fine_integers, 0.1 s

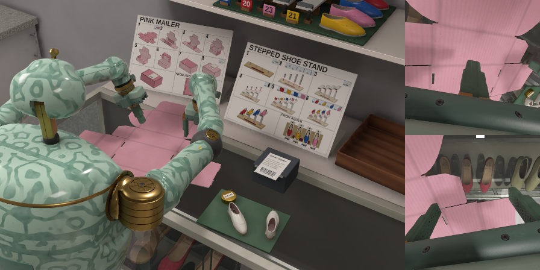R 638 -137 71, 0 -1 -100, 8 -100 1, 110. L 623 99 79, 3 -42 -91, 7 -90 42, 0. Base. Camera -617 -700 1105, 73 33 -60, 42 -91 2
63793,-13661,7066,31292,1220,-24,11000,62319,9882,7895,27038,1081,184,0,0,0,0

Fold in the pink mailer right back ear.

63784,-13651,6632,31294,1220,-26,11000,62324,9821,7420,27038,1077,182,37,0,0,0
